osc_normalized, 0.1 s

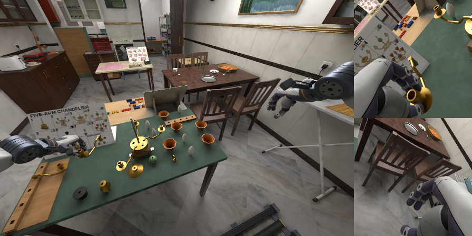R 541 -418 1177, 9 -2 -100, 98 -17 9, 34, tips 14 23 124, 24 71 126, 6 72 125, -10 40 66, -21 39 60. L 478 477 977, 7 1 -100, -100 2 -7, 16, tips 14 -31 124, 25 -62 125, 6 -62 126, -10 -43 56, -22 -42 51. Base. Head 0 40. Camera 135 0 1479, 77 0 -64, 0 -100 0

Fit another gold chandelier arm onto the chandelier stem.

[0.000, 0.000, 0.000, 0.000, 0.000, 0.000, 0.29, 0.000, 0.000, 0.000, 0.000, 0.000, 0.000, 0.000, 0.000, 0.000, 0.000, 0.000, 0.000, 0.000, 0.000, 0.000, 0.010, -0.061, 0.015, 0.012, 0.008, -0.175, 0.97, 0.000, 0.000, 0.000, 0.000, 0.000, 0.000, 0.000, 0.000, 0.000, 0.000, 0.000, 0.000, 0.000, 0.000, 0.000, 0.000, 0.000, 0.000, 0.000, 0.000]
